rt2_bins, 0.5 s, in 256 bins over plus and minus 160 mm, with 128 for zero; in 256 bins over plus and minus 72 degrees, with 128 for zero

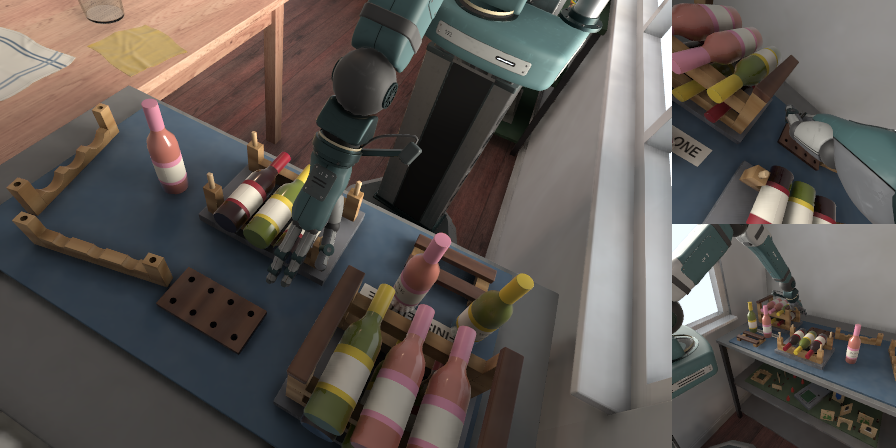R 665 55 944, -16 -1 -99, 98 6 -16, 29, tips 56 101 74, 27 142 99, 5 148 107. Base. Camera 947 224 1427, -53 -27 -81, -61 78 13

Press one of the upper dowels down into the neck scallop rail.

0 99 125 114 129 107 128 176 127 130 128 128 129 126 128 130 126 128 128 128
